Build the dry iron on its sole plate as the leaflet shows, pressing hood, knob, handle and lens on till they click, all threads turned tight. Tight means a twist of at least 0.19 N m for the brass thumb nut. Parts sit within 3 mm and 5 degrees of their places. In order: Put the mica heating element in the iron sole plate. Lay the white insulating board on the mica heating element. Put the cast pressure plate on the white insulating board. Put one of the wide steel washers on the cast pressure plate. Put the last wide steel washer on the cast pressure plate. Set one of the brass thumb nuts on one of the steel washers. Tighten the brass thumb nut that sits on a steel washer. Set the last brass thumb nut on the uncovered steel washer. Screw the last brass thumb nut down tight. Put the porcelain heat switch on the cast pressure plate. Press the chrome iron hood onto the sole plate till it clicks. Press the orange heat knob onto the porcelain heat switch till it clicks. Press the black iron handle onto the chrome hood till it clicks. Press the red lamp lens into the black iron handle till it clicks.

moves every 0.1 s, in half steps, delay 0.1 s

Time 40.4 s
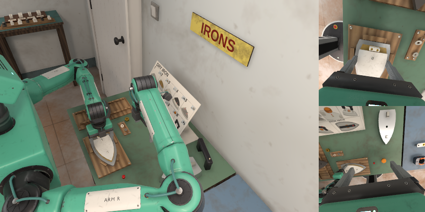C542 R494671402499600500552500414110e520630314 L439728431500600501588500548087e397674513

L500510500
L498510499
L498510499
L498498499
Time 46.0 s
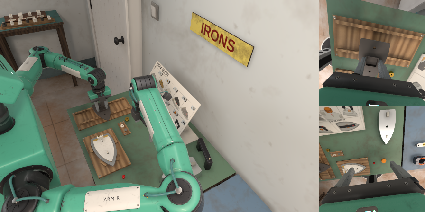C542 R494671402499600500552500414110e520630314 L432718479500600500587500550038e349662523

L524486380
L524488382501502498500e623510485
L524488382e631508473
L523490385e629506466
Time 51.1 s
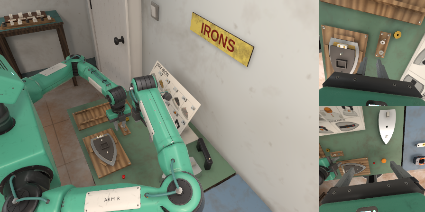C542 R494671402499600500552500414110e520630314 L461720451500600500586500552029e395668515

L521528532
L508516513
hold
hold
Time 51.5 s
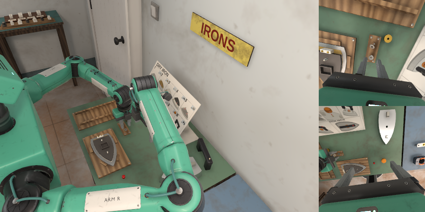C542 R494671402499600500552500414110e520630314 L466725457500600500586500552029e394670515

hold
hold
hold
L499498497e504492499
hold
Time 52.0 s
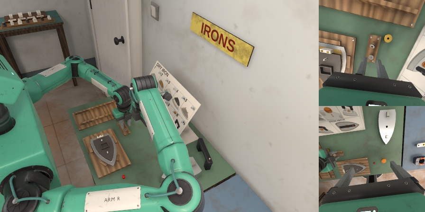C542 R494671402499600500552500414110e520630314 L466725457500600501586499552029e394670515

L499496497
L499498497
hold
L498506499
L496524499
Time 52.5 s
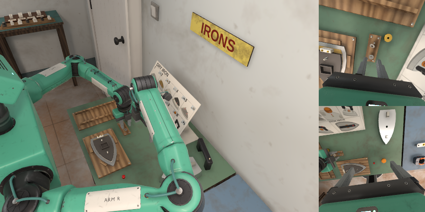C542 R494671402499600500552500414110e520630314 L466725456500600501586499552029e394669515

L494534498
L496528499
L499514497
L499506497
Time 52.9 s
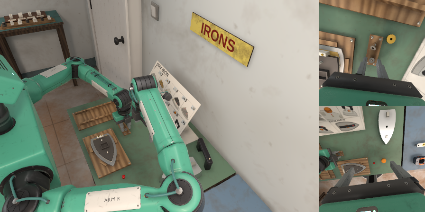C542 R494671402499600500552500414110e520630314 L465731456500600501586500552029e393672515

hold
hold
L498496499500498500484
hold
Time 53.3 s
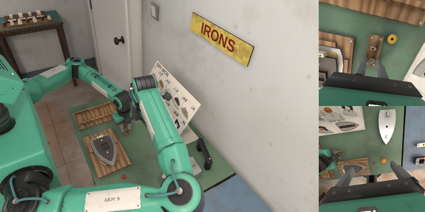C542 R494671402499600500552500414110e520630314 L465732456500600501586499552029e393673515

L499498497500500500500
hold
hold
hold
L498470499
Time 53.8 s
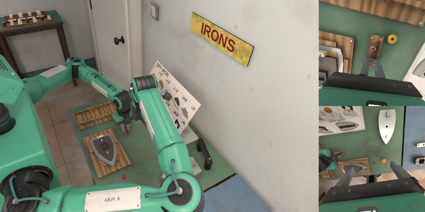C542 R494671402499600500552500414110e520630314 L465732456500600500585500552017e394673515

L496442492
L485432468500496500500
L474438439500490500500
L463454408500480500500
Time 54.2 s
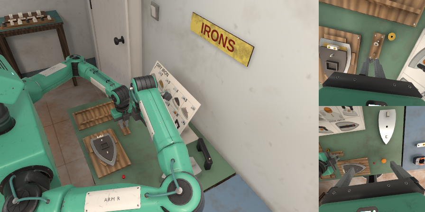C542 R494671402499600500552500414110e520630314 L463721452500600500584499554017e395669515

L455474386500472500500e559498473
L452492383500470500500e569504462
L456504391500472500500
L464514410500478500500
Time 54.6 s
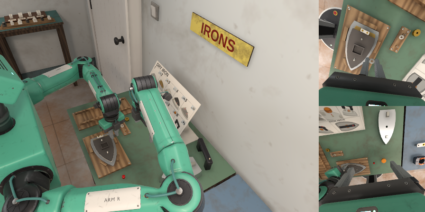C542 R494671402499600500552500414110e520630314 L454716428500600501572499570017e407668510

L473520434500486500500
L482528458498492499500
L488534477
L493524489500500500500
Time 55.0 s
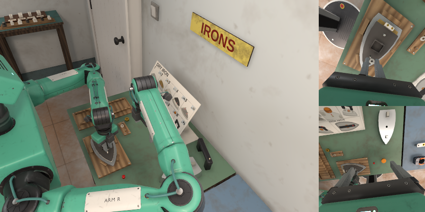C542 R494671402499600500552500414110e520630314 L449721415500600501564500576017e417672502

L497506497
hold
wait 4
L497500501
hold
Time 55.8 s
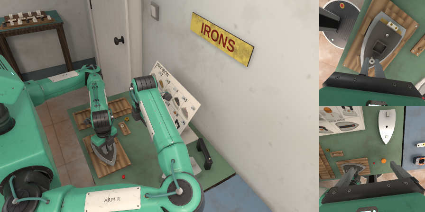C542 R494671402499600500552500414110e520630314 L448723415500600501565499576017e417674501

hold
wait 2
L498502499
L498506499
L498508499
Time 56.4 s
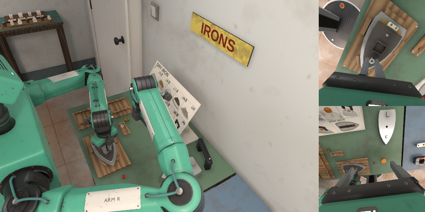C542 R494671402499600500552500414110e520630314 L448724415500600501565499576017e417675501

L498508499
L498510499
L498498499
hold
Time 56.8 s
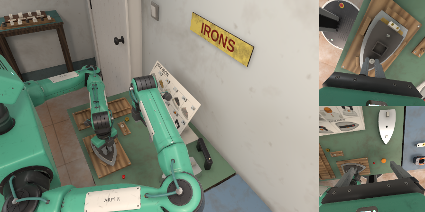C542 R494671402499600500552500414110e520630314 L448726415500600501565499576017e417676501

hold
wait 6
L498496499
L498494499
L500498500
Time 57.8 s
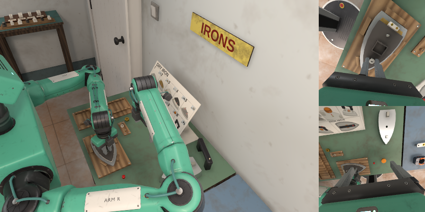C542 R494671402499600500552500414110e520630314 L448725415500600501565499576017e417675501

L500504500
L498510499
L498510499
L498496499
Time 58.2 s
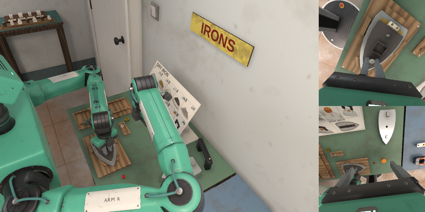C542 R494671402499600500552500414110e520630314 L448726415500600501565499576017e417676501

hold
hold
L498498499
hold
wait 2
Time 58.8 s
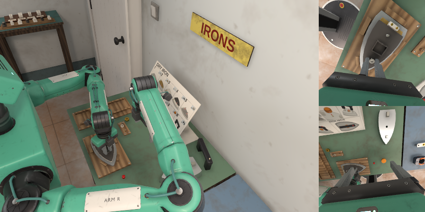C542 R494671402499600500552500414110e520630314 L448725415500600501565499576017e417676501

L498498499
hold
hold
L498496499
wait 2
L498504499
L498510499
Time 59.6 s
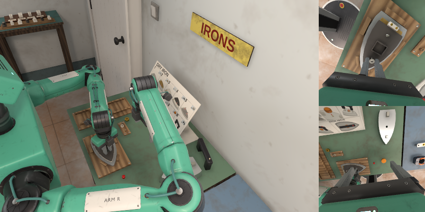C542 R494671402499600500552500414110e520630314 L448725415500600501565499576017e417675501

L498510499
L499510497
L499510497
L498510499498500499500
